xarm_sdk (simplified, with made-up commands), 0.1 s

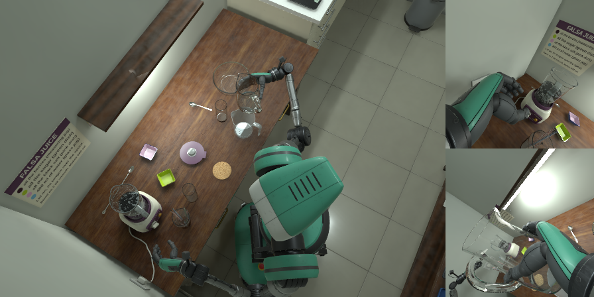R 123 -577 363, 50 86 -4, 86 -51 -3, 96, tips 16 -14 122, 21 101 123, 1 104 125, -13 106 121, -29 105 101. L 527 77 304, 29 -79 -54, -94 -34 0, 38, tips 15 -20 124, 21 -73 126, 4 -74 126, -13 -74 122, -28 -76 110. Base. Camera 237 266 1794, 1 -37 -93, -100 6 -4
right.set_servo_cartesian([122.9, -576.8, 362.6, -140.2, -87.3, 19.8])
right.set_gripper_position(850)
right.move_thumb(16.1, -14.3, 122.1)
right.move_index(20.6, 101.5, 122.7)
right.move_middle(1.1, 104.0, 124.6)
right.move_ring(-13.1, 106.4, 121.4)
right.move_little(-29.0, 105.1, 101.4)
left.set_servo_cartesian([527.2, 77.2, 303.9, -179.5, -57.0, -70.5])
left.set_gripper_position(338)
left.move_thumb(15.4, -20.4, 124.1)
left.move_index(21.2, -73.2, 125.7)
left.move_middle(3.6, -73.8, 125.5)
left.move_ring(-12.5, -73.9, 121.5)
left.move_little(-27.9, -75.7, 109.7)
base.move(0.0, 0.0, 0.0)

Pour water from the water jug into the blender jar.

right.set_servo_cartesian([87.0, -609.7, 345.4, -121.2, -87.0, -7.6])
right.set_gripper_position(770)
right.move_thumb(20.9, 56.8, 113.1)
right.move_index(19.9, 50.6, 117.4)
right.move_middle(4.6, 65.4, 120.4)
right.move_ring(-12.1, 96.2, 123.6)
right.move_little(-28.1, 104.0, 101.5)
left.set_servo_cartesian([527.1, 78.3, 303.6, -179.6, -57.1, -70.4])
left.move_thumb(15.4, -20.0, 124.1)
left.move_ring(-12.5, -73.5, 121.5)
left.move_little(-27.8, -75.9, 109.7)
